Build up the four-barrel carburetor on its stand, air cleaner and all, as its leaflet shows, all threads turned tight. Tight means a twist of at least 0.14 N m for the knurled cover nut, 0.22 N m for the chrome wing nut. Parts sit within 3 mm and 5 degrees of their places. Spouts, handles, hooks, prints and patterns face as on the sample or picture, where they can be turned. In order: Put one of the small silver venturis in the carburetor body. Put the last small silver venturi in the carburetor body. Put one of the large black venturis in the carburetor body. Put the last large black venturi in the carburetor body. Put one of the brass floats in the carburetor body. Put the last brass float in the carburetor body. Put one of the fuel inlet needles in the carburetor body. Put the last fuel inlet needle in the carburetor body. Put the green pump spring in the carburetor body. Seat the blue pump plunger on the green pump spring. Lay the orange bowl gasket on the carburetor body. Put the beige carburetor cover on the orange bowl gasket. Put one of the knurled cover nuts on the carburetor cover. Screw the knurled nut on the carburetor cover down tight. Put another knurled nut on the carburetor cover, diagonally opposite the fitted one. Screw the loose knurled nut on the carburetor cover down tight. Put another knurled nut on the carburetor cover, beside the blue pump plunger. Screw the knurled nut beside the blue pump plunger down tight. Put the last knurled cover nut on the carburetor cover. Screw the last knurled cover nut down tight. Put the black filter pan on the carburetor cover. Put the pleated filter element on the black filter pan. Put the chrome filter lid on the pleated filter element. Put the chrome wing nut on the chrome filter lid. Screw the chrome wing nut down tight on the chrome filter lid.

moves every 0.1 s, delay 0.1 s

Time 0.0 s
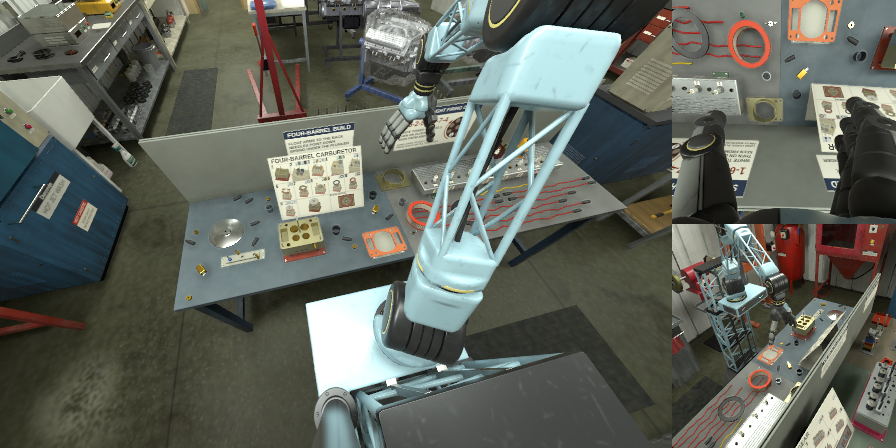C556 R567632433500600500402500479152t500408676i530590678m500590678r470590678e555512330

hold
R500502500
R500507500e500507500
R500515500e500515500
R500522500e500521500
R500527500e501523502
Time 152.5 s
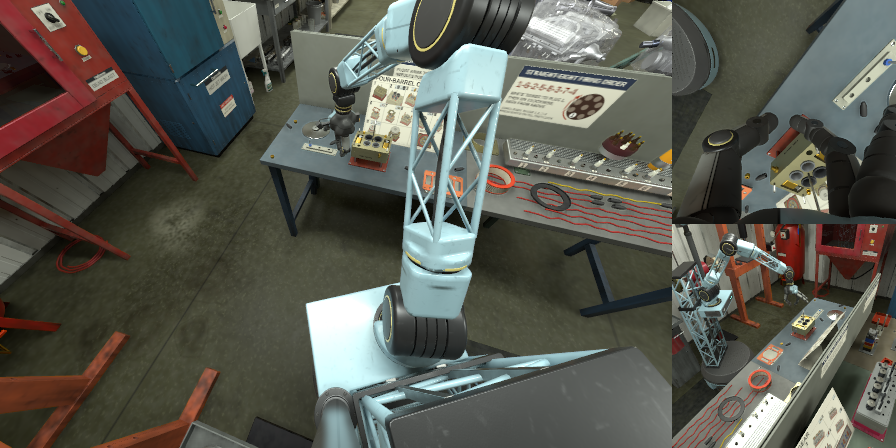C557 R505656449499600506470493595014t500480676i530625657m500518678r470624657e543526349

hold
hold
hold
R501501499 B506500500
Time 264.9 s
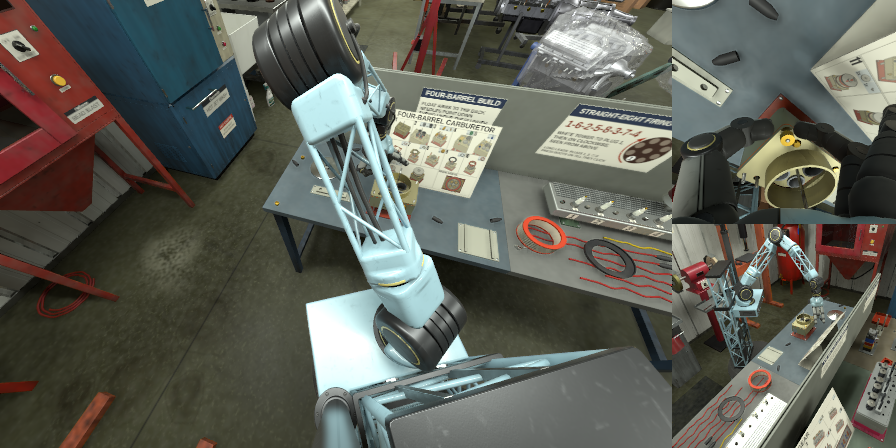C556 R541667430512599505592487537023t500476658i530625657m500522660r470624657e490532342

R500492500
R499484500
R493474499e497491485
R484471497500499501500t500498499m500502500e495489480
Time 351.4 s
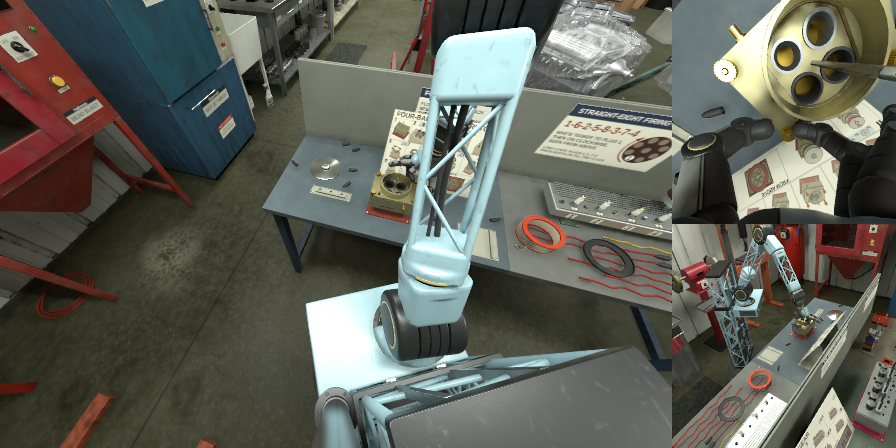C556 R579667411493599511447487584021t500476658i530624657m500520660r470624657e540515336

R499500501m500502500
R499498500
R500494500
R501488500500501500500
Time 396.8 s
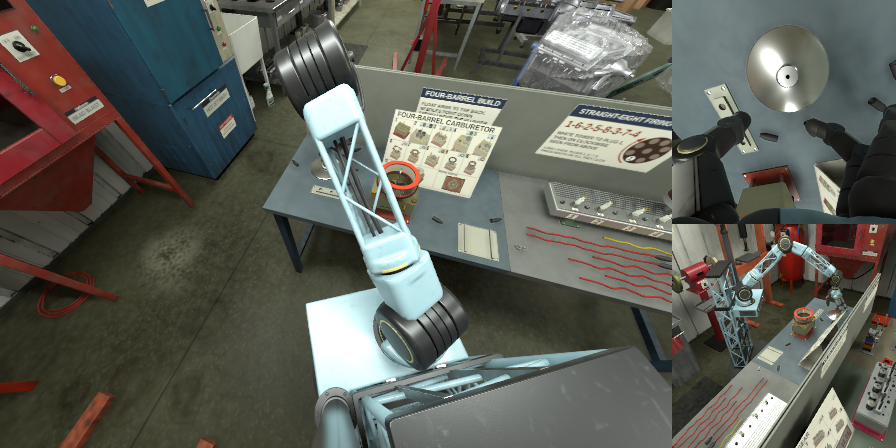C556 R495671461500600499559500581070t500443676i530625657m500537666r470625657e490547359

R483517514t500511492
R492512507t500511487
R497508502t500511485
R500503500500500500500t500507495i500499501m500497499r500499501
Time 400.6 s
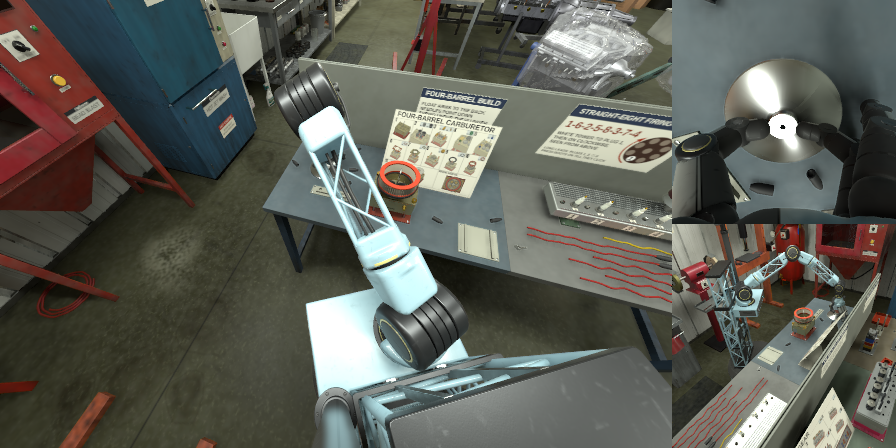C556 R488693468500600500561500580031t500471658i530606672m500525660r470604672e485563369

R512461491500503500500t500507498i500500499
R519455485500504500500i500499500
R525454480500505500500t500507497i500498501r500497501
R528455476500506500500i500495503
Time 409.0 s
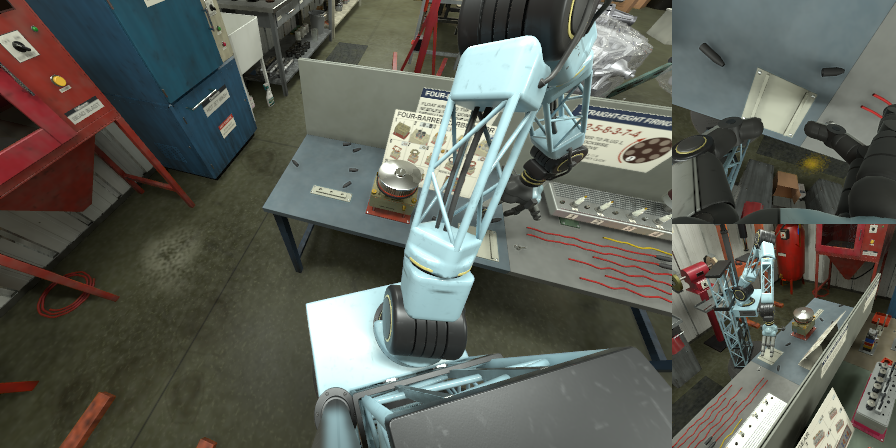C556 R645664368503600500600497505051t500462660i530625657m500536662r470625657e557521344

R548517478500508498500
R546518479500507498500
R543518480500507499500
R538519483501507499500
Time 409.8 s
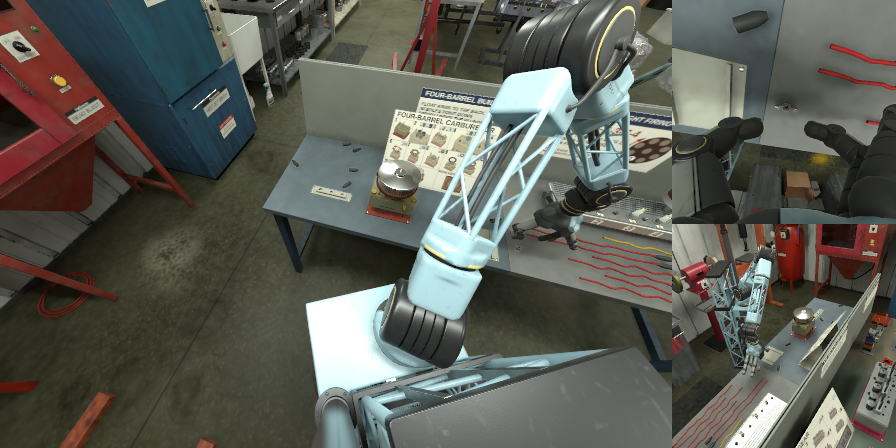C556 R677679353504600499599496487051t500462660i530625657m500536662r470625657e585536352

hold
hold
hold
hold
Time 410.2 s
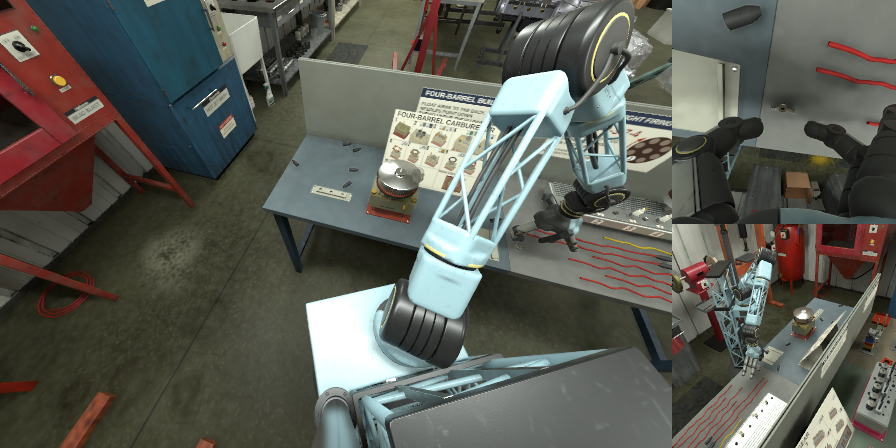C556 R678680353505600499599495487051t500462660i530625657m500536662r470625657e585537354

hold
R500505500500501500500
R500512500500503500500
R500521500500505500500
R501526499500506500500
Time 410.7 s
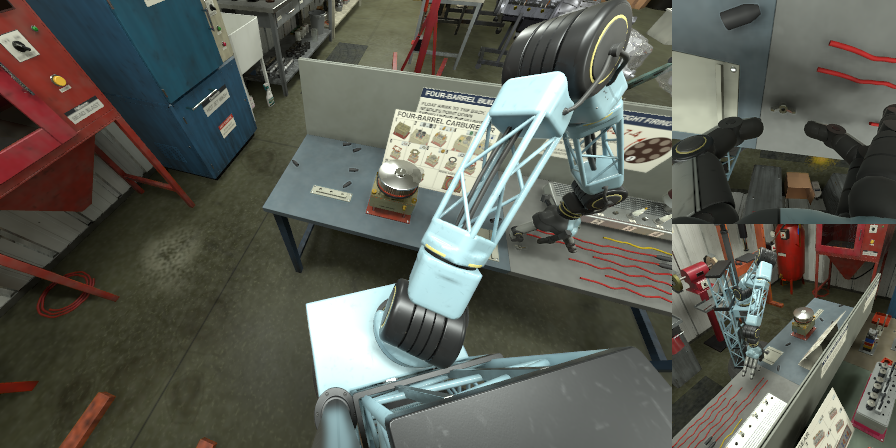C556 R678682353505600499599495485051t500462660i530625657m500536662r470625657e586538354

R501527499500506500500
R500523500500506500500
R499516500500504499500
R500509500500502499500
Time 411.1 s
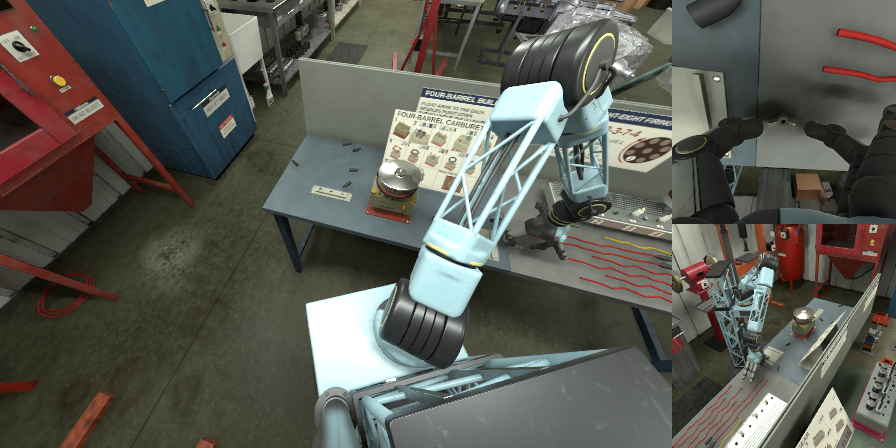C556 R678693353504600499597495477051t500462660i530625657m500536662r470625657e590544358

R500504500500501500500
hold
hold
Rt500502498m500498498
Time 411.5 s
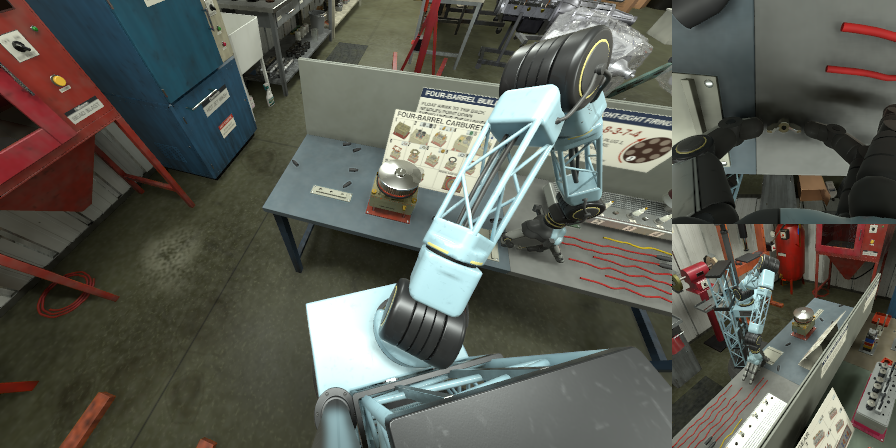C556 R678695353505600498597495475050t500462660i530625657m500536662r470625657e591546359

Rt500506498m500495498
Rt500505498
Rm500496499
Rm500495500
Rt500503500m500495500
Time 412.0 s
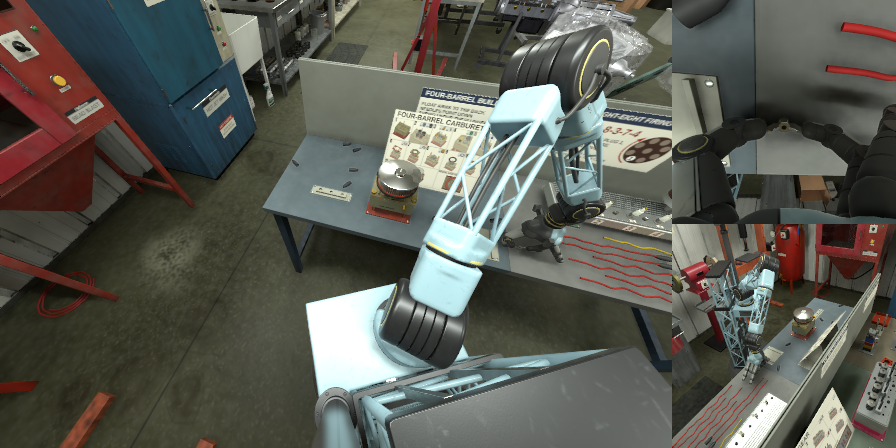C556 R678695353505600498597495475042t500467658i530625657m500532660r470625657e591546359

Rt500504500m500498499
Rt500507499i500496504m500495498r500497503
Rt500508498i500493506m500491496r500492506
Ri500493506m500490496r500491507
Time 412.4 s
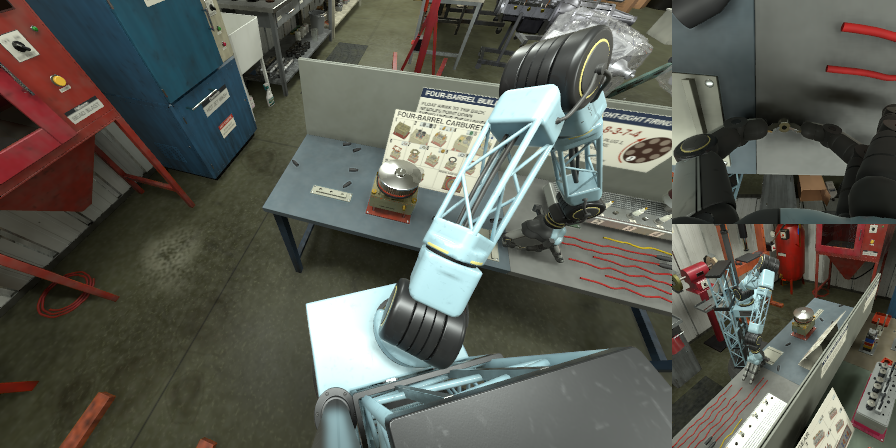C556 R678695353505600498597495475038t500469658i530622660m500531660r470622660e591546359

Ri500492506r500492506
Ri500492506r500492506
Ri500492506r500492505
Ri500492505r500492505
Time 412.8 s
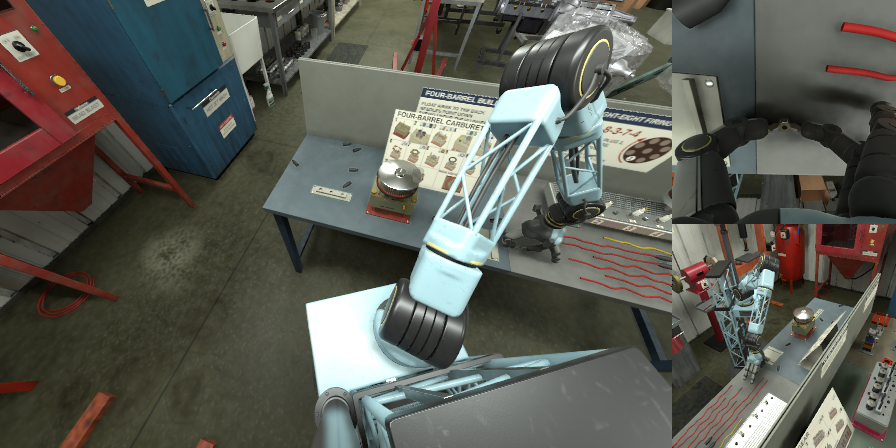C556 R678695353505600498597495475038t500469658i530614666m500530660r470613666e591546359

Ri500492505r500492505
R500499500i500493504r500492505
R500493500i500492504r500492505
R498485500i500493504r500492504
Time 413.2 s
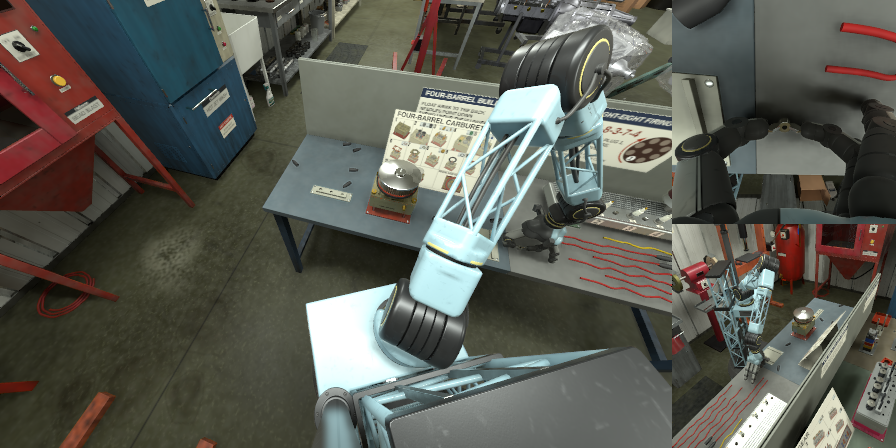C556 R678694353505600498597495475038t500469658i530604672m500530660r470603673e591545359

R492475503500498500500i500494503
R484467507500496500500t500507497i500494503r500496502
R471464514500494500500i500496502r500496501
R461465518500493500500e456472491
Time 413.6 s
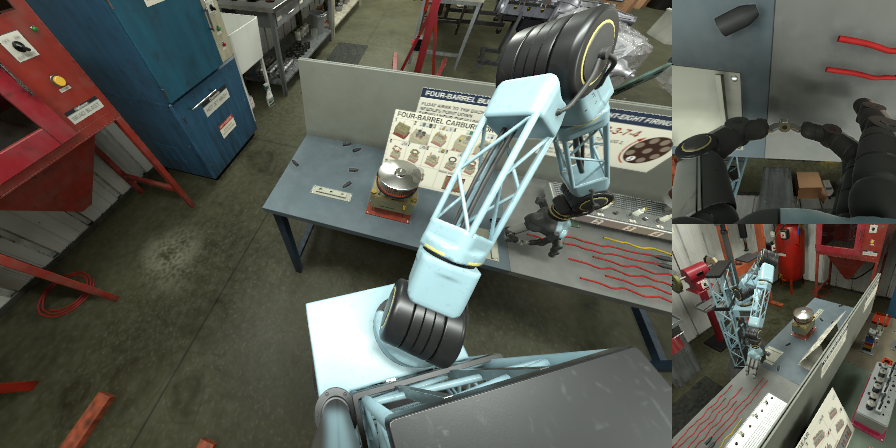C556 R674684355505600499597495478038t500469658i530597675m500531660r470597675e585540356

R454469520500493500500i500498501e453474491
R452472521500493500500
R451475522499492501500
R451476522499492501500
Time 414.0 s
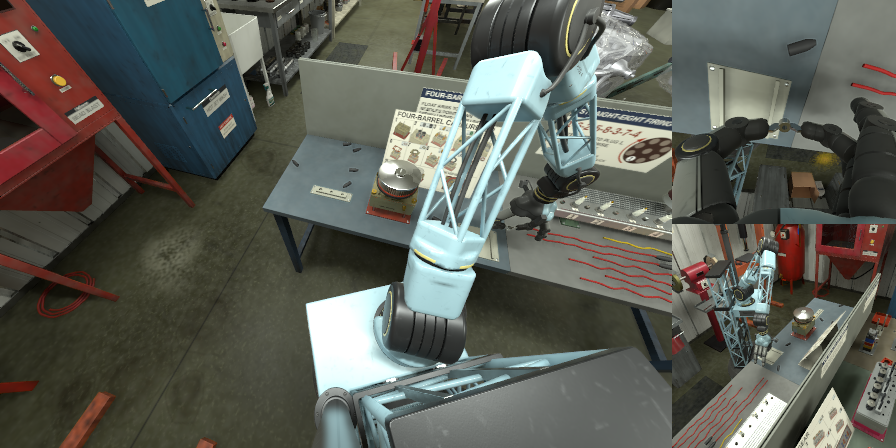C556 R655672363506600500599494488038t500470658i530595676m500531660r470594676e567528352

R450477523500492501500
R450477522500493501500
R451476522500493501500
R451477523499492500500
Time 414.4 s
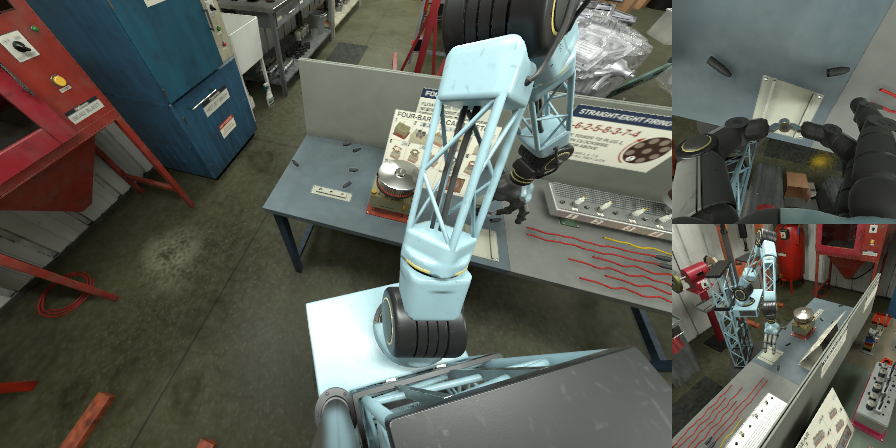C556 R635662373505600500600495499038t500470658i530595676m500531660r470594676e550520344

R451476523499492500500
R450477522500492501500e468487475
R450477522500493501500e472488474
R450477522500493501500e476489474
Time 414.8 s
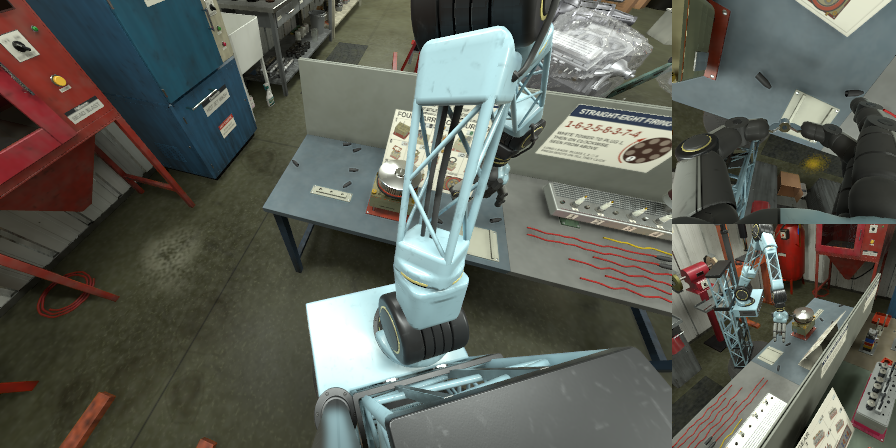C556 R615653382506600501599494510038t500470658i530595676m500531660r470594676e536513333

R450476523500492501500
R451476522500492501500
R451477522500492501500
R451477522499492500500
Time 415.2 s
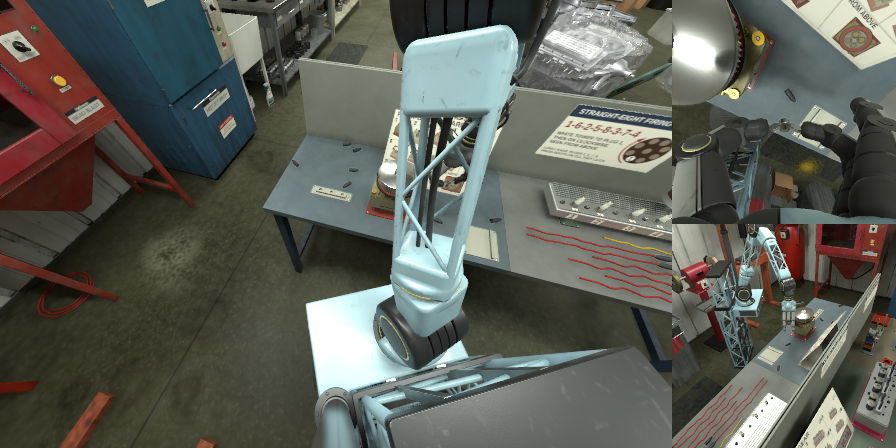C556 R594643391505600502598494520038t500470658i530595676m500531660r470594676e527509322

R451477523499493500500
R450478522500493501500
R451482521500492501500
R455487520500492501500
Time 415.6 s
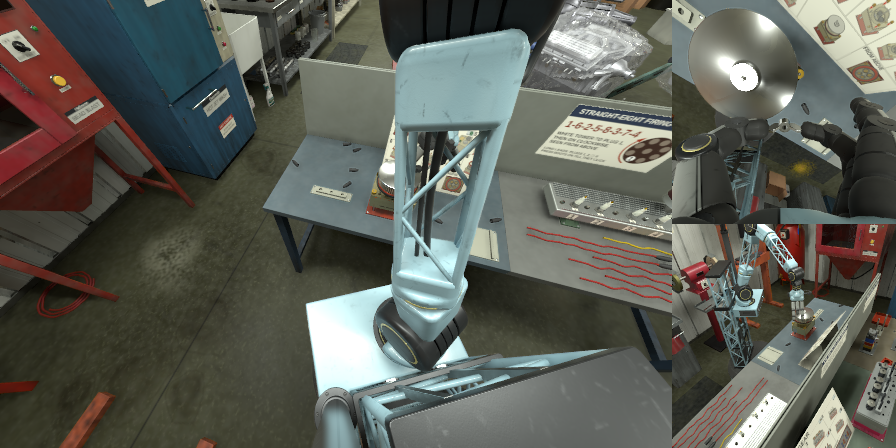C556 R574634400505600502595494531038t500470658i530595676m500531660r470594676e522506313

R462497517500494501500
R472506513
R486510506500499501500
R495510503e492504507
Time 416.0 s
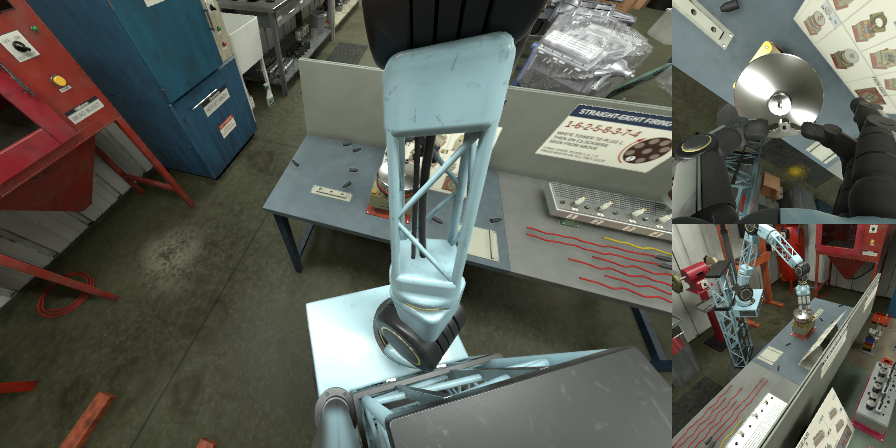C556 R560633407505600502593495537038t500470658i530595676m500531660r470594676e518507312

R500506500
hold
hold
hold
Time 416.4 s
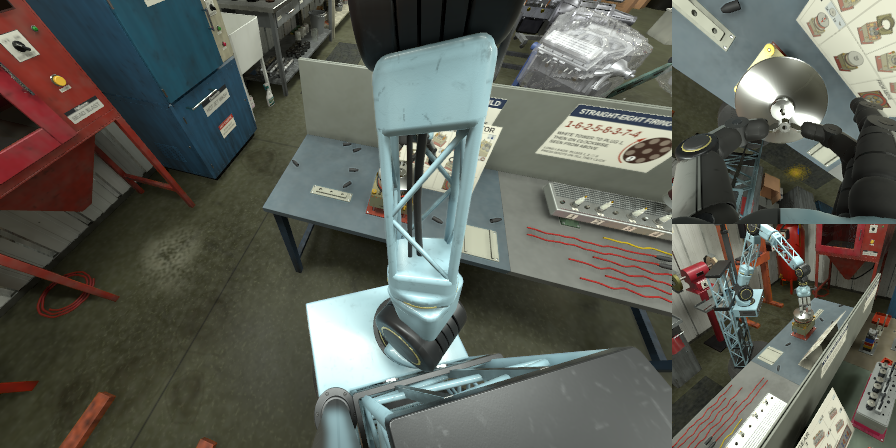C556 R560635407504600502593495537038t500470658i530595676m500531660r470594676e516508314

R500501501
R499503501500500499500
R499505501499500498500
R498506501
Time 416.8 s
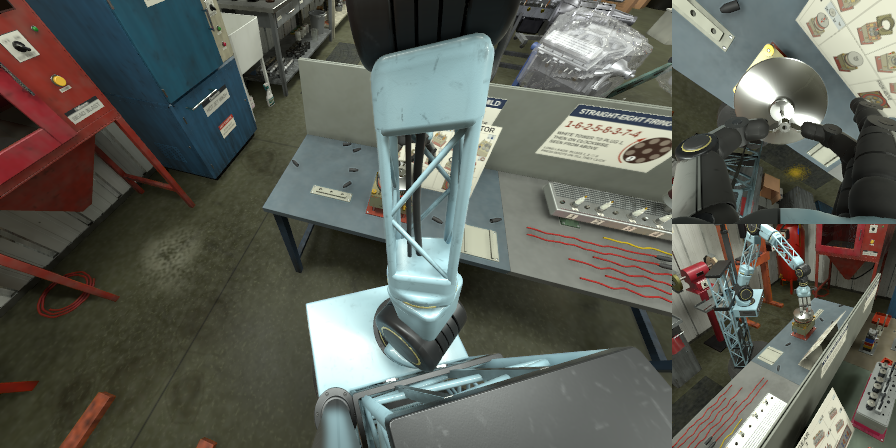C556 R559637407506600501593494537038t500470658i530595676m500531660r470594676e515508315

R498506501499500499500
R499506501
R500505500
R500505500
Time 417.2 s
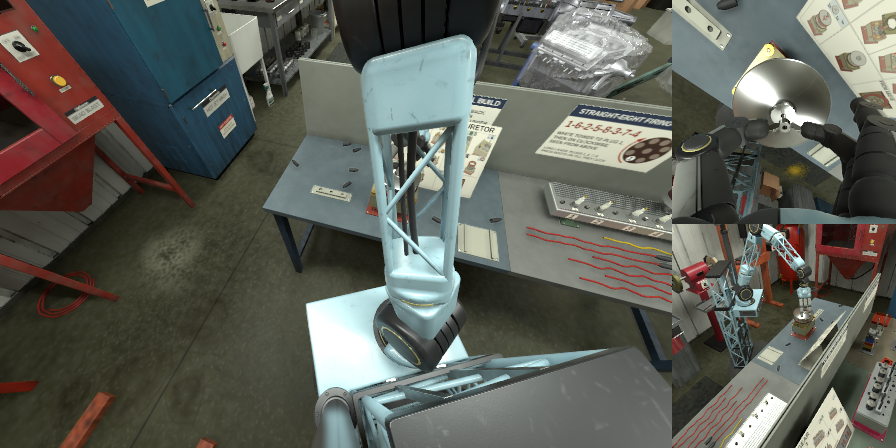C556 R559639408507600500593494537038t500470658i530595676m500531660r470594676e513510317

R501505500
R500506500
R500506500
R500506500
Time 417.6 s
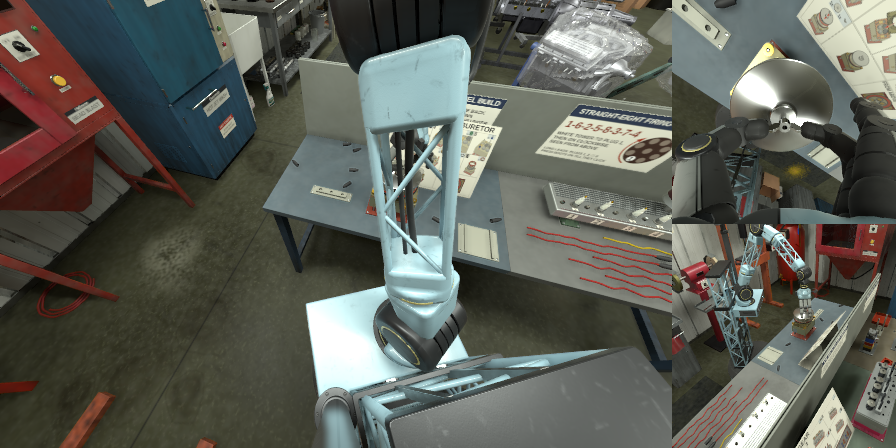C556 R559641408507600500593494537038t500470658i530595676m500531660r470594676e513510319

R500505500
R500505500
R500503500
hold
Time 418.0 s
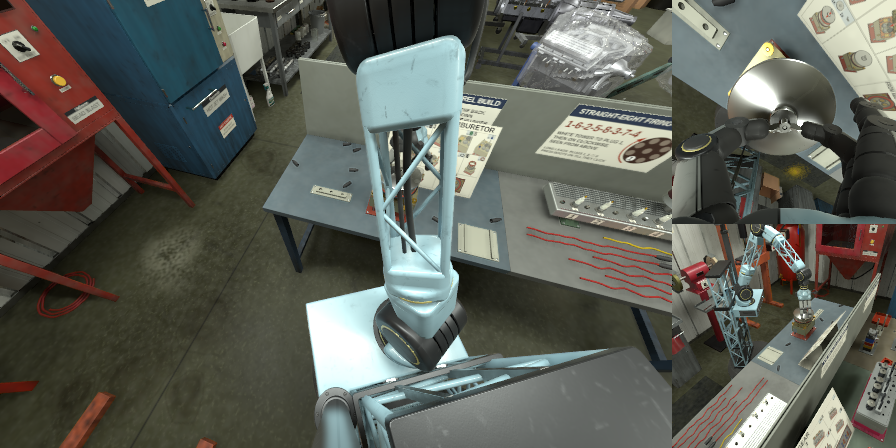C556 R559643408507600500593494537038t500470658i530595676m500531660r470594676e512511320

hold
R500501500t500503499m500495499
Rt500500501m500499500
Rt500499500m500501500
Rt500499500
Rt500499500
Rt500498500i500502499m500501500r500502499
Rt500496500i500504498m500502500r500504498
Rt500495500m500503500
Rt500497500m500502500
Ri500511494m500500499r500511495
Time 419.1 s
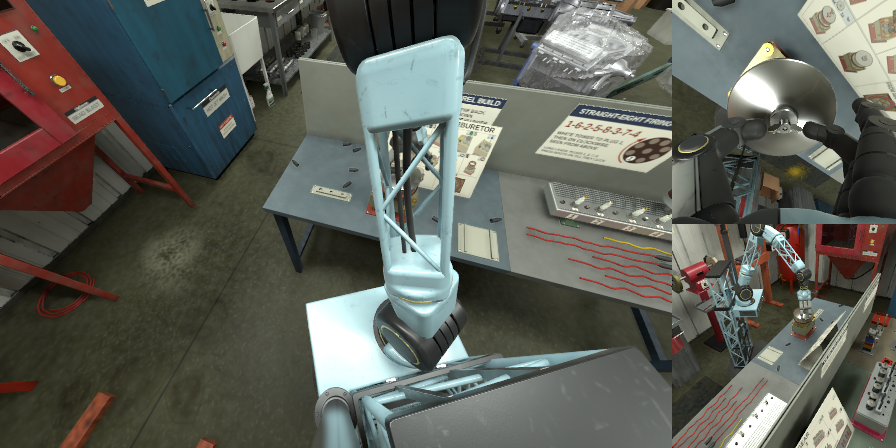C556 R559643408507600501593494537045t500466658i530598675m500534660r470597675e512511320

Ri500516490m500499500r500514492
Ri500516490r500520488
Ri500515489r500517488
Ri500512491r500513490
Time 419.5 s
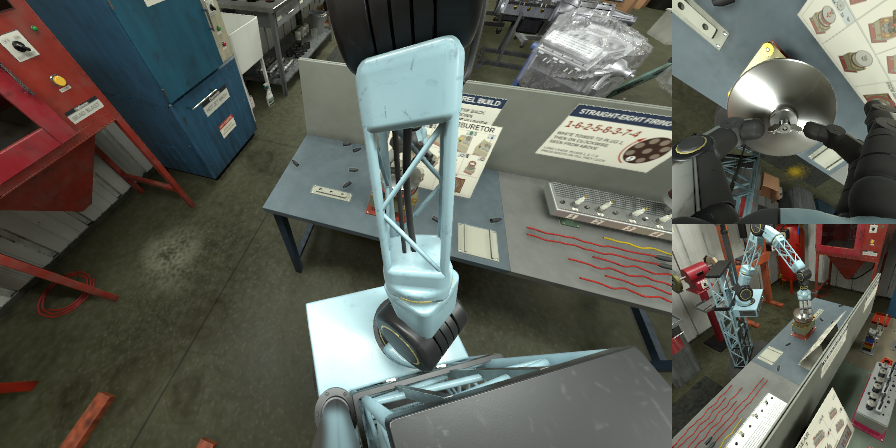C556 R559643408507600501593494537047t500464658i530612667m500534660r470610668e512511320

Ri500509493r500508494
R501499496
R504498488
R499497480500496500500
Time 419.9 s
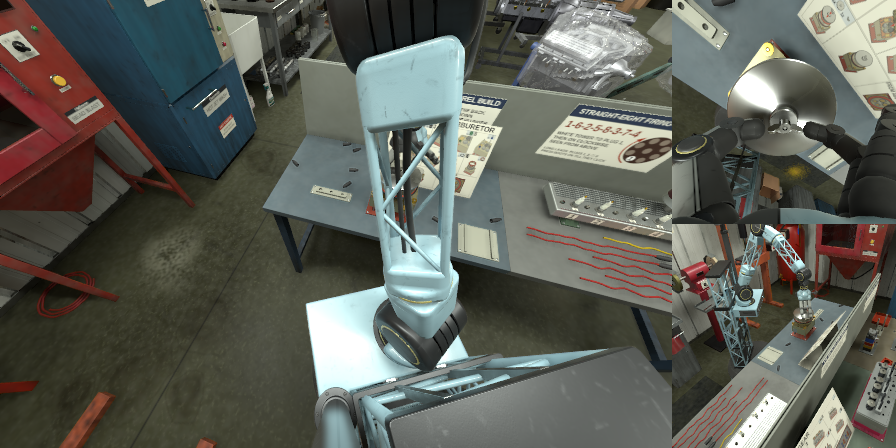C556 R559643407507600500593494537046t500464658i530624658m500534660r470625657e513511320

R486498474500490500500
R473499477500486500500
R468500486500484501500
R473500501499484501500
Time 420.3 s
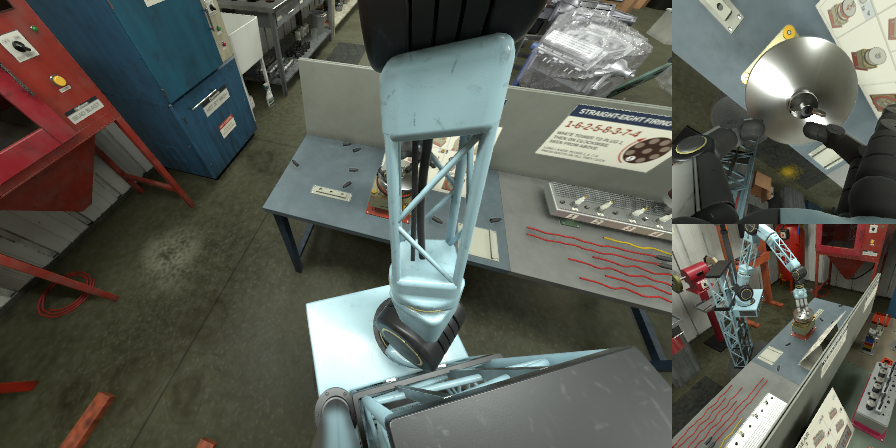C556 R554643398506600502588494548046t500464658i530624657m500534660r470624657e517506309

R482500517499484501500
R497500527499484501500
R512501529499484501500
R526502519499484501500
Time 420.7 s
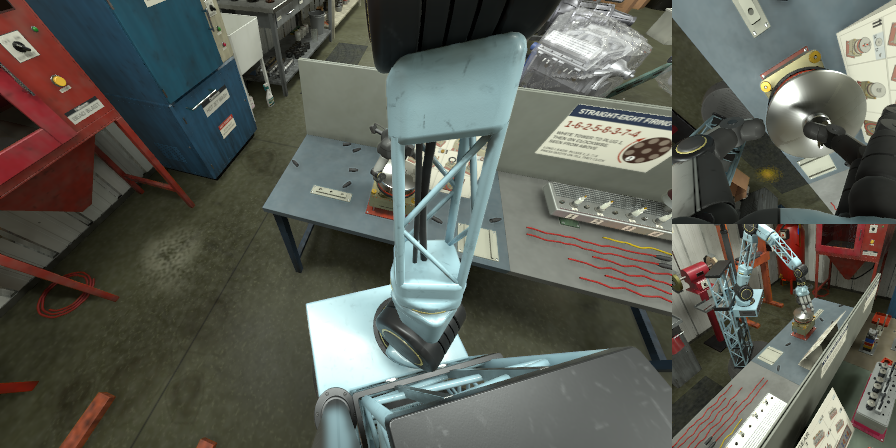C556 R547642404505600503573495568045t500464658i530624657m500533659r470624657e517507313

R537501503499484502500
R535499484500484502500m500502501
R525500471500484501500
R508500466500484500500
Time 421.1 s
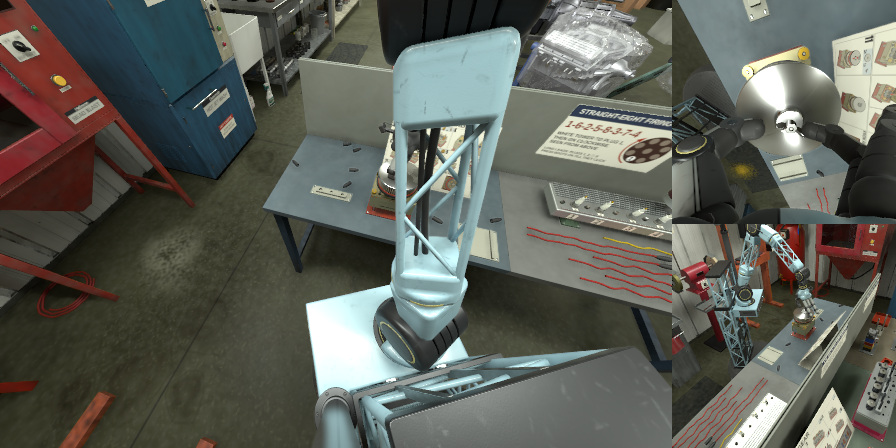C556 R558643405503600502558497582046t500464658i530624657m500533660r470624657e522507315

R491499469499484500500
R478499481499484501500
R472500498499484501500
R477501514499485500500m500497499
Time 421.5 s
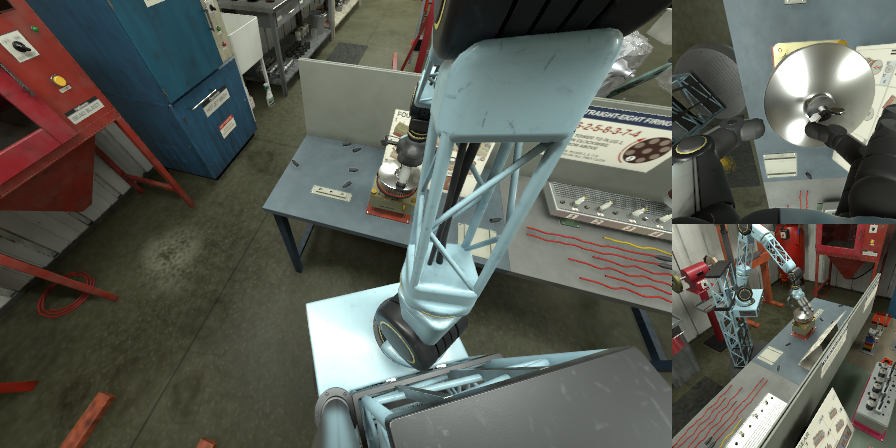C556 R557643394502600503537497593049t500464658i530624657m500537661r470624657e529503304

R488501528499484500500m500497499e483508524
R502502531499483501500m500498500
R522502528498483500500
R536501514498484500500
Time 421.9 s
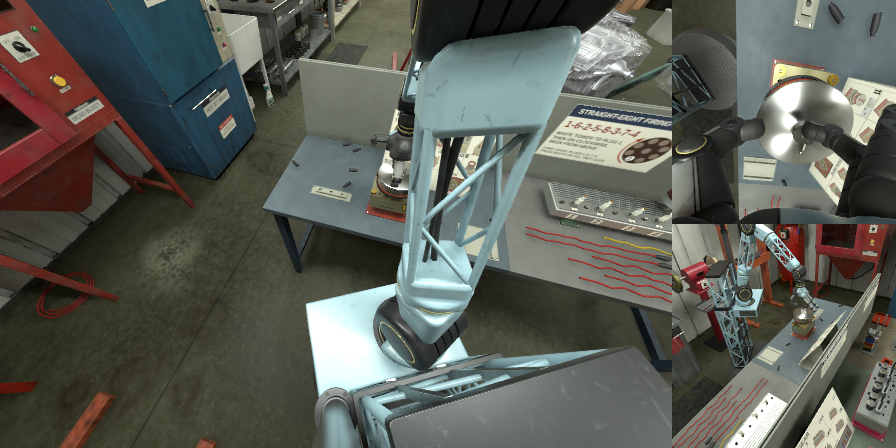C556 R552642402501600502516498599044t500464658i530624657m500532659r470624657e525505310

R539500497499485501500m500502501
R530500482500485501500m500503501
R518499470500485500500
R500499470500484500500
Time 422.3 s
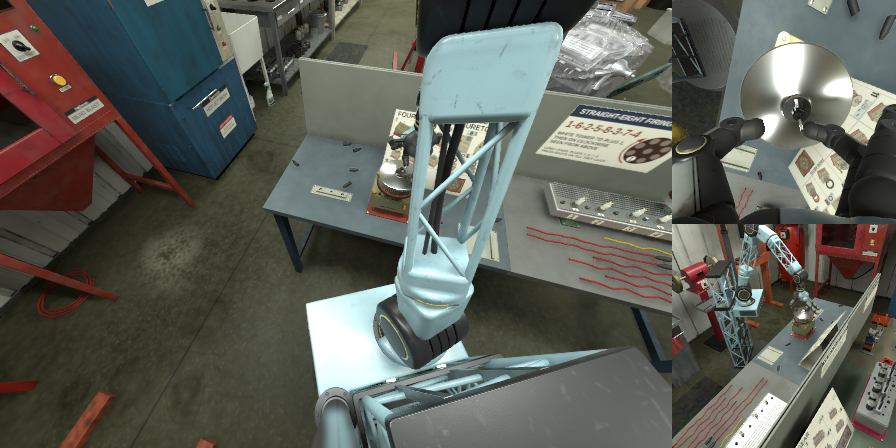C556 R566643400500600501490499600048t500464658i530624657m500536661r470624657e531505312

R483500476499484500500m500498500
R474500492499484500500
R472500509500484499500m500497499
R480501524500484499500m500497499
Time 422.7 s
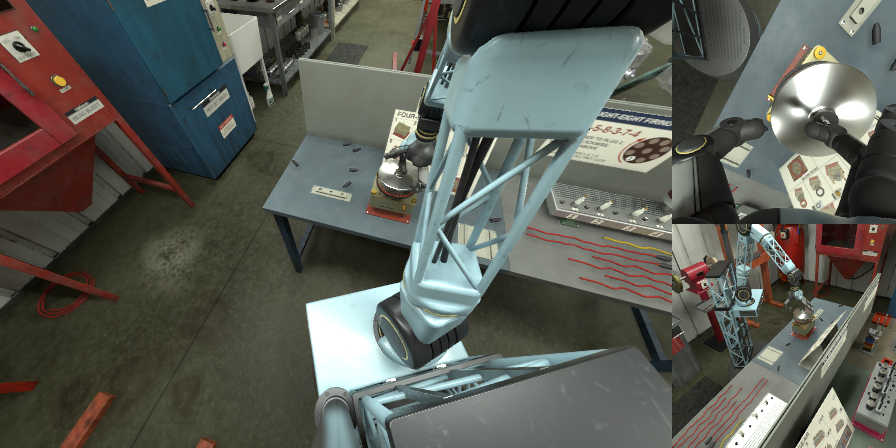C556 R561642393500600500471499596049t500464658i530624657m500536661r470624657e533503306

R495503534499483500500
R514502534499484500500m500501501
R529501525500484500500
R535500508500484500500m500502502
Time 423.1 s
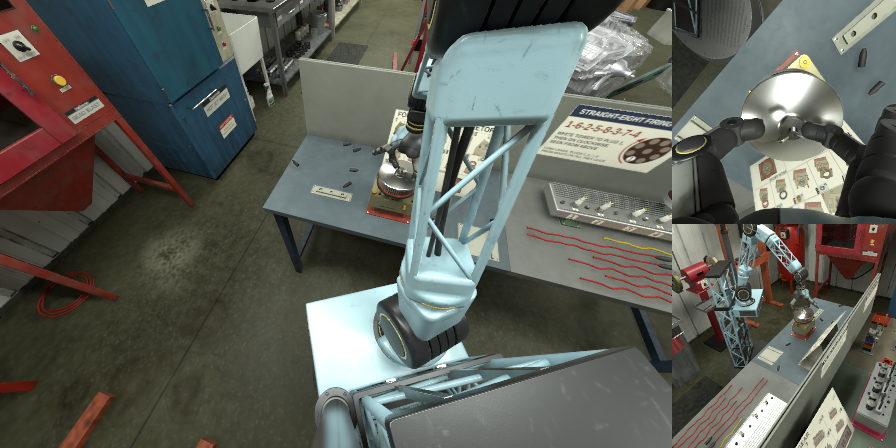C556 R559643404500600500450500587044t500464658i530624657m500532659r470624657e530506314

R534500491500484500500
R523500478500485500500
R507499471501485500500
R489500475501484500500m500498499
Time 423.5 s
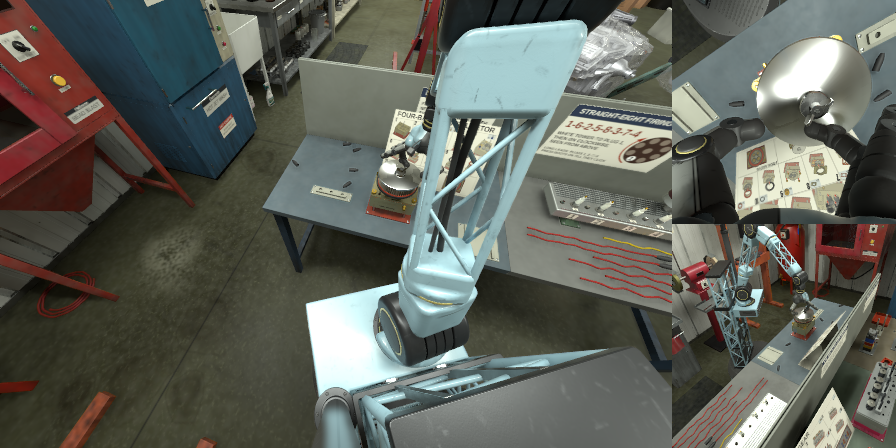C556 R571643401500600500430500571048t500464658i530624657m500536662r470624657e536505313

R475500486500484500500
R470501502499484500500m500497498
R472502519499484499500e488505514
R486502533500484499500m500501500e488509526
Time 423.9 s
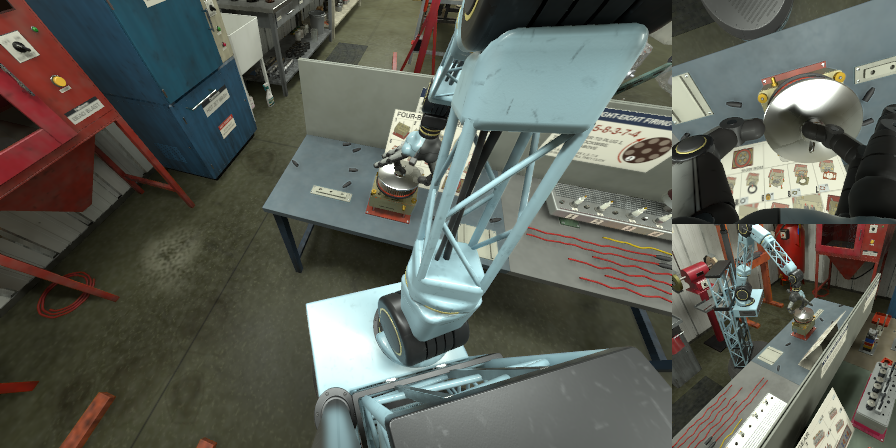C556 R563643398499600500416499554044t500464658i530624657m500532659r470624657e535504311

R503501538500484500500m500502501
R520501530500484500500m500503501
R532501518500484500500m500503501
R532500501500484500500
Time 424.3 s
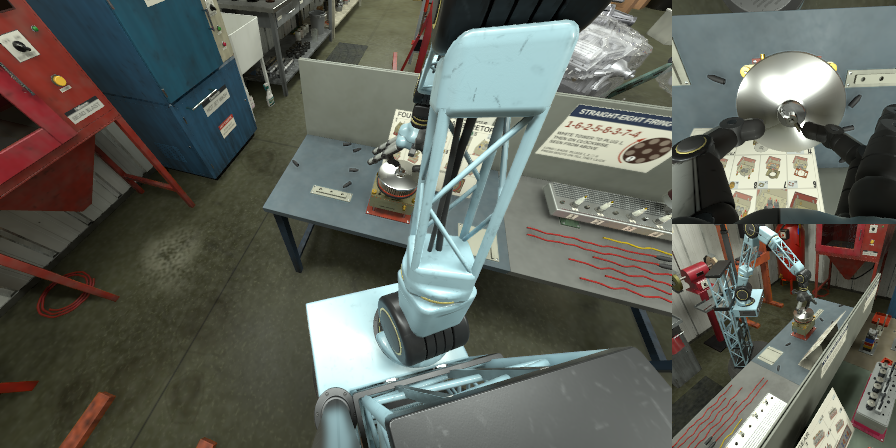C556 R564643409500600500407500536046t500464658i530624657m500534660r470624657e534507320

R527500485500485500500
R512499475501485500500m500498500
R494500472501484500500m500497500
R479500480500484500500
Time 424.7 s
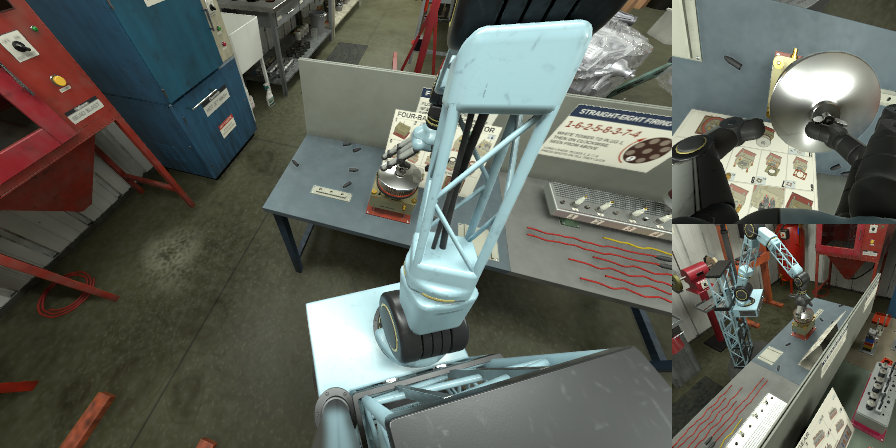C556 R574643406500600500401500514049t500464658i530624657m500537660r470624657e538507319

R469502492499483499500m500497500
R468502512500483499500m500500501
R477501528500484499500
R491497529500488500500t500502500m500497501
